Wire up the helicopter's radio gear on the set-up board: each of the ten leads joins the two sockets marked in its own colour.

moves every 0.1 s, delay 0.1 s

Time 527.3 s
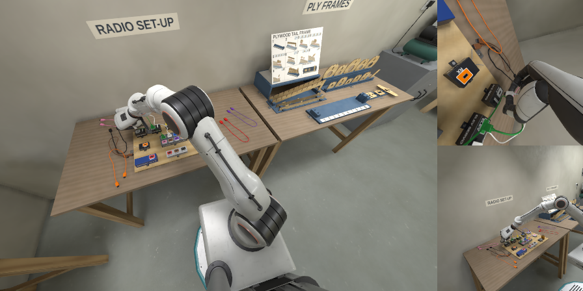C554 R375660405485582556405504469000t525553654i527581655m509564589r485561580l469559572e483558320

hold
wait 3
R503502499498501505500
R503505498496502508500
R503505499496503508500
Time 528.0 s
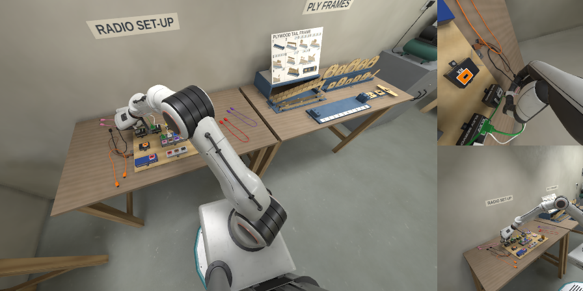C554 R376661405483582555405501469000t525553654i527581655m509564589r485561580l469559572e484558321

R503504499497502506500
R503503500499501504500
R501503499
R501503499
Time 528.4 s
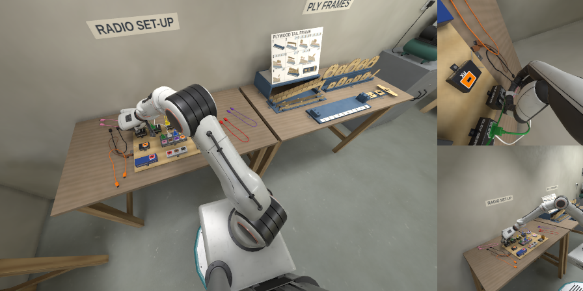C554 R376664405477582552404491473000t525553654i527581655m509564589r485561580l469559572e485558322

R501503499
hold
hold
R501500499
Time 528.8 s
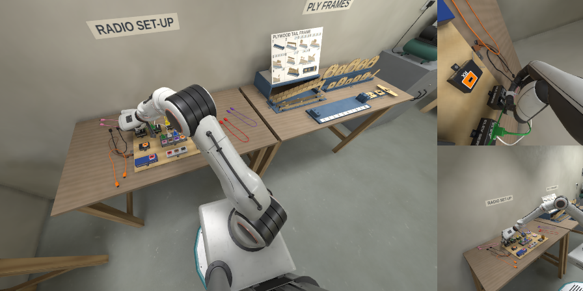C554 R376664405477582552404491473000t524553654i527581655m509564589r485561580l469559572e484558322

R501498499
R501496499
R501495500
hold
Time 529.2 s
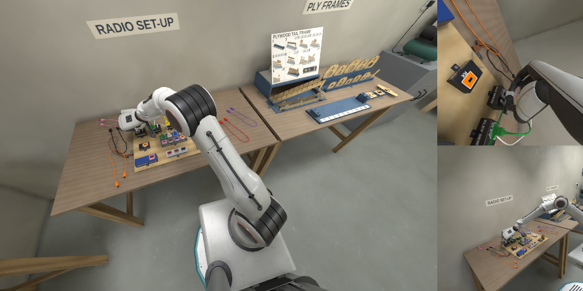C554 R376664404477583552404491473000t524553654i527581655m509564589r485561580l469559572e485558322

R501498500
R501500500
R501502500
R501503499
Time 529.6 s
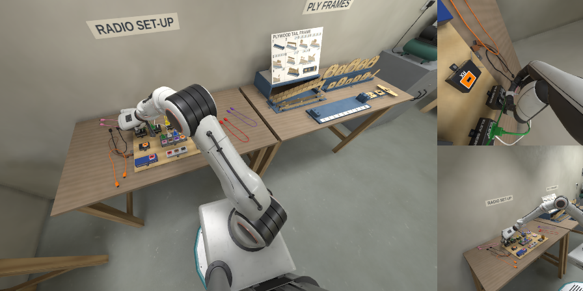C554 R376663405477582552404491472000t524553654i527581655m509564589r485561580l469559572e485558322

R501503499
hold
hold
R501500499
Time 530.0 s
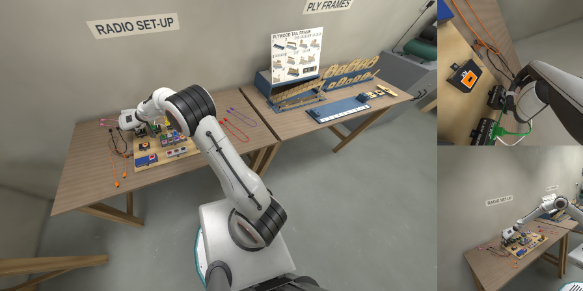C554 R375664405477582552404491473000t524553654i527581655m509564589r485561580l469559572e484559322

R501498499
R501496499
R501495500
R501496499
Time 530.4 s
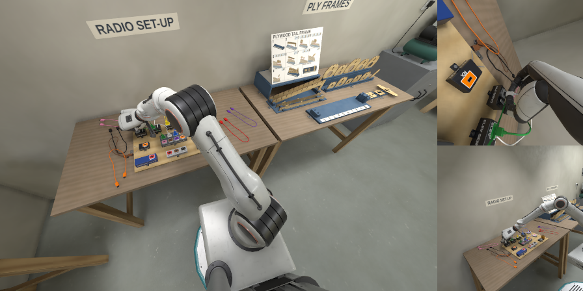C554 R376664405477583552404491472000t524553654i527581655m509564589r485561580l469559572e485558322

R500498499
R500500499
R501502499
R501503499
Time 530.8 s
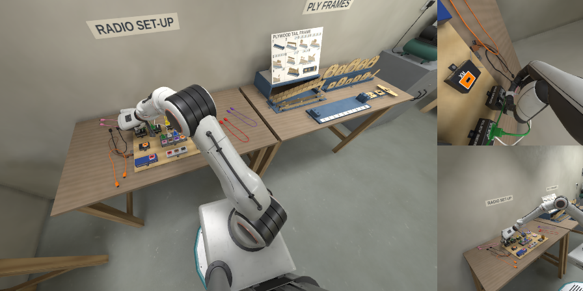C554 R375663405477582552404491473000t524553654i527581655m509564589r485561580l469559572e484558322

R501503500
hold
R502502499
hold
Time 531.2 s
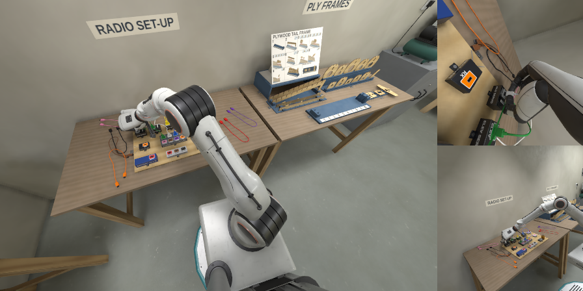C554 R375664405477582552404491473000t524553654i527581655m509564589r485561580l469559572e484559323

hold
R500501499503503501500
R501501498504505501500
R502502498501505500500
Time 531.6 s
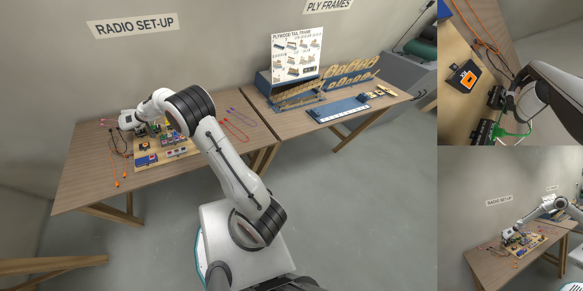C554 R375664405478581554404490475000t524553654i527581655m509564589r485561580l469559572e484558321

R502502500498503499500
R503503500499498502500
R503503499502493505500
R503503499504491502500
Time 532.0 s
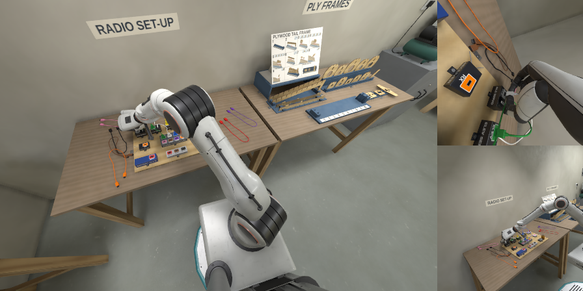C554 R375665405478581554403489477000t523553654i527581655m509564589r485561580l469559572e484558321

R502504499505492498500
R501504498503495495500
R501504499500500494500
R501505501498505498500
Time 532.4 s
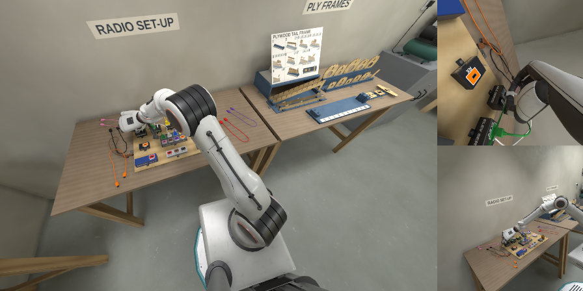C554 R375664405474579556406493466000t523553654i527581655m509564589r485561580l469559572e484559322

R502505500497507502500
R503506500498504503500
R503507500
R502507499501499500500
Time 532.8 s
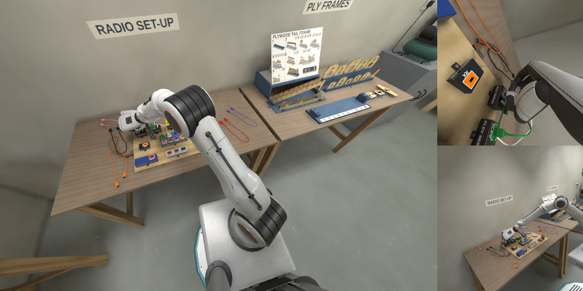C554 R375665405477580555404491473000t523553654i527581655m509564589r485561580l469559572e484558322

R502507499
hold
hold
R502506500500502500500
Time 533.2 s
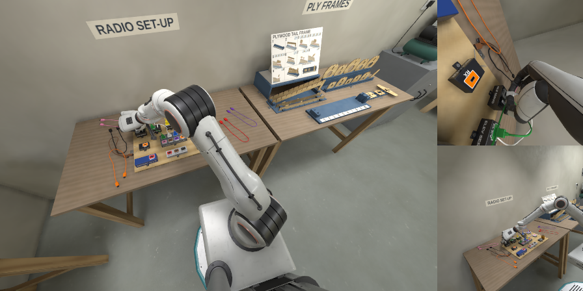C554 R375665405476580555404491472000t523553654i527581655m509564589r485561580l469559572e484558322

R503506499500503500500
R503506499500499500500
R503507500500495500500
R503507500500499500500
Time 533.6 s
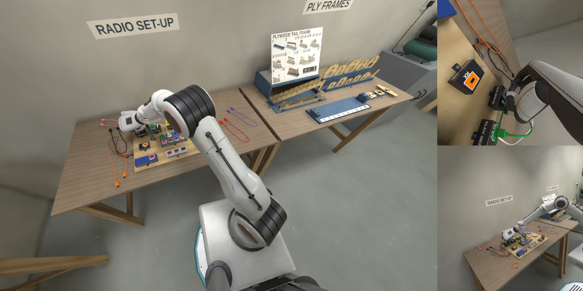C554 R375665405476580556404490473000t522553654i527581655m509564589r485561580l469559572e484558322

R503508500500504500500
R503509499500502500500
R503509500500497499500
R503509500
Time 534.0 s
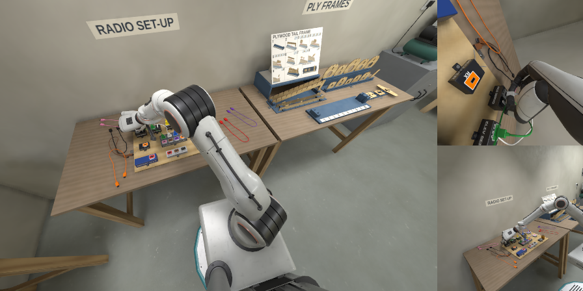C554 R375665405476580556404490473000t522553653i527581655m509564589r485561580l469559572e484558322

R503509500500500500500
R503510500500501500500
hold
R503509500
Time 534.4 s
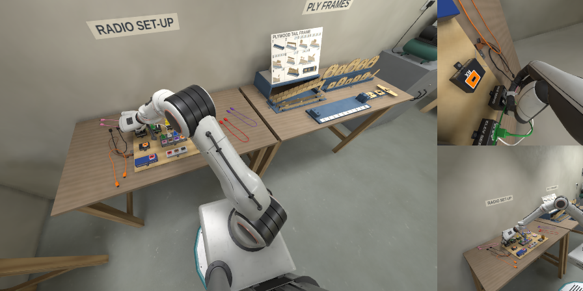C554 R375665405476580555404490472000t522553653i527581655m509564589r485561580l469559572e484558322

hold
hold
R503509500500502500500
R503508500500503500500
R503509500500499500500
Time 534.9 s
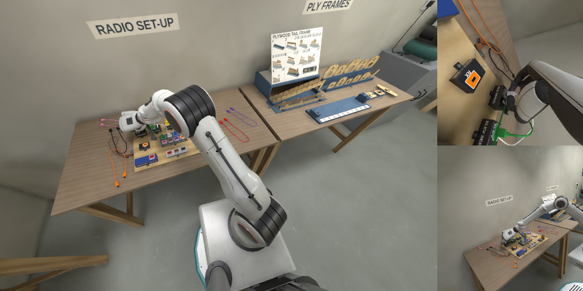C554 R375665405476580556404490473000t521553653i527581655m509564589r485561580l469559572e484558322

R504510500500495500500
R503510500500499500500
R503511500500504499500
R503511500500501499500
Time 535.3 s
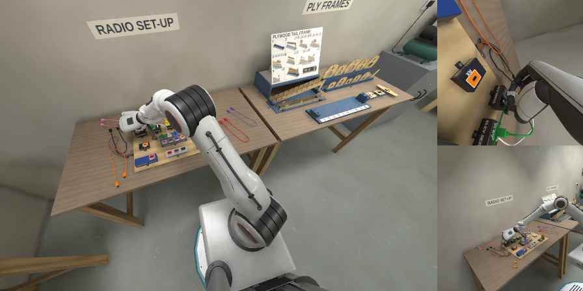C554 R375666405476579556404490473000t521554653i527581655m509564589r485561580l469559572e484558322

R504512500500497500500
hold
R504512500499500500500
R504512500499501499500
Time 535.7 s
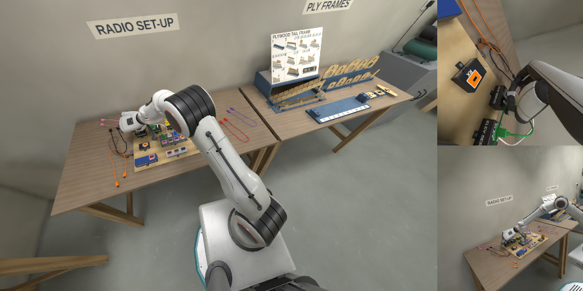C554 R375666405475579556405490471000t521554653i527582655m509564589r485561580l469559572e484559322

hold
hold
R503507500500495500500
R503503500500490500500
